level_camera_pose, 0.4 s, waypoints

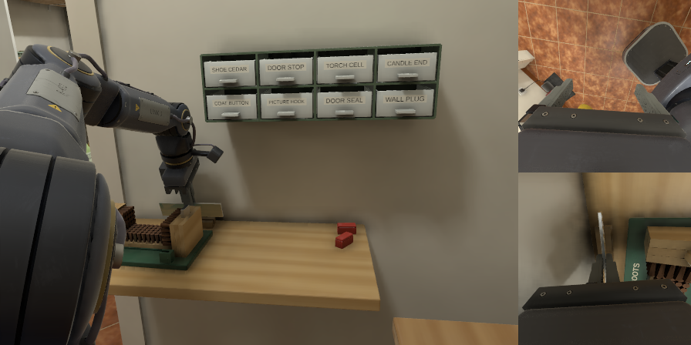R -176 333 877, 5 95 32, -15 32 -93, 4. L -601 143 481, -1 100 8, 63 7 -78, 110. Camera 395, -1 29 96, 100 4 0
R456583469505595532485532407004 L350536370499600508563507422110

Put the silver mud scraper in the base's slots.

R449563454503598520483520404001
